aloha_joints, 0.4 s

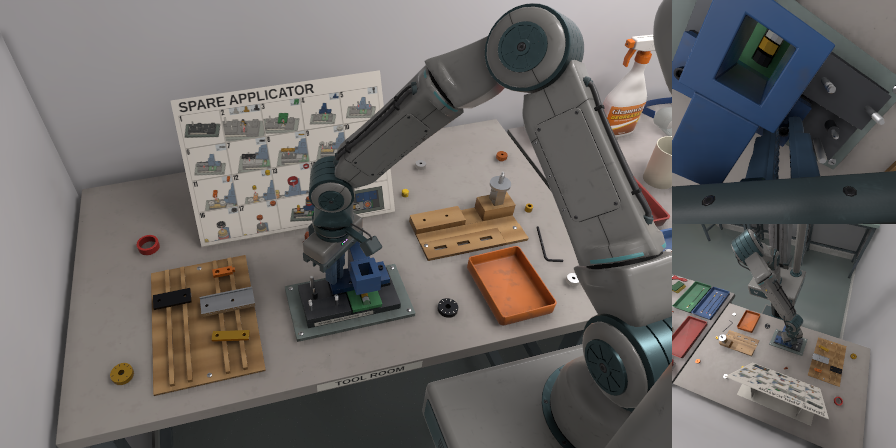R joints -4 47 42 109 -47 42 -143, 452 286 859, 0 1 -100, -60 80 0, 8. Torso joints 538. Base. Camera -194 429 1677, 68 -16 -72, -25 -97 -2
[-0.078, 0.825, 0.727, 1.911, -0.818, 0.725, -2.489, 0.07, 0.538, 0.000, 0.000, 0.000]

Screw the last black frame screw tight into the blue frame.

[-0.226, 0.749, 0.524, 1.913, -0.611, 0.634, -1.737, 0.00, 0.537, 0.000, 0.000, 0.000]
